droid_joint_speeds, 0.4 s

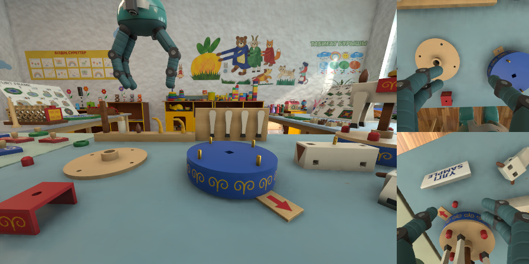R joints 144 108 -102 128 102 -89 -33, 407 -352 105, 3 -6 -100, 17 98 -6, 66, tips 0 -48 146, 12 36 147, -12 36 147. L joints 145 72 -90 111 -65 89 -21, 466 147 170, 0 0 -100, 0 -100 0, 69, tips 0 48 146, 12 -38 147, -12 -38 147. Torso joints 297. Base. Head 6 12. Camera 178 10 127, 97 11 -21, 11 -99 0

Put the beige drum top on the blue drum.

[-0.22, 0.00, -0.10, -0.15, -0.25, 0.24, -0.64, 0.72, 0.000, 0.033, 0.000, 0.000, -0.024, 0.000, 0.000, -0.024, 0.000, -0.18, 0.25, -0.05, 0.27, -0.17, -0.14, -0.03, 0.62, 0.000, -0.021, 0.000, 0.000, 0.006, 0.000, 0.000, 0.006, 0.000, 0.000, 0.000, 0.000, 0.000, 0.00, 0.00]
